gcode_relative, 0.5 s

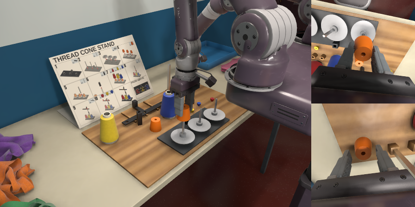R 559 -214 60, -1 1 -100, -1 100 1, 57. L 294 147 160, -1 0 -100, 0 100 0, 41. Base. Camera -178 746 656, 61 -59 -53, -70 -71 0

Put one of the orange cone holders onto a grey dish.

T1 G91 G1 X-0.6 Y0.3 Z-12.6
T2 G91 G1 X-2.9 Y0.1 Z-25.7 A-0.1 B-0.4 C0.0 S35.8
